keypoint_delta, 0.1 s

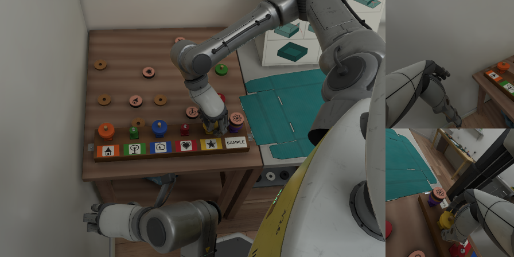R 118 872 543, 0 100 0, 66 0 -75, 49, tips 13 18 134, 25 83 136, 7 83 136, -11 43 71. L -106 792 242, -3 94 35, 100 2 4, 104, tips 9 10 133, 25 -112 135, 6 -113 135, -11 -113 131. Base. Camera 1718, 6 86 51, 100 -7 0

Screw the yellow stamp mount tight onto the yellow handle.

R500500500498500504505500498t500500500i500500500r500500500 L501500500 B500500500
